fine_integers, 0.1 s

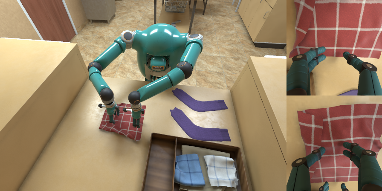R 551 -213 36, 0 1 -100, -100 -6 0, 45, tips 0 -32 145, 12 30 147, -12 30 147. L 548 -56 39, 1 0 -100, -100 -4 -1, 45, tips 0 32 145, 12 -30 147, -12 -30 146. Base. Camera 1010 120 878, -62 -17 -77, -22 98 -5
55088,-21317,3647,-22818,21517,33,4503,0,-3170,14537,1152,3042,14689,-1151,3043,14673,54791,-5565,3899,-22591,21716,-27,4479,0,3157,14520,1152,-3030,14666,-1152,-3034,14638,0,0,0

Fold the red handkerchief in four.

55105,-21175,2147,-22802,21494,39,4520,0,-3125,14535,1151,3115,14689,-1152,3010,14668,54793,-5565,2299,-22584,21709,-44,4520,0,3176,14521,1151,-3071,14663,-1152,-2998,14631,-11,1,0
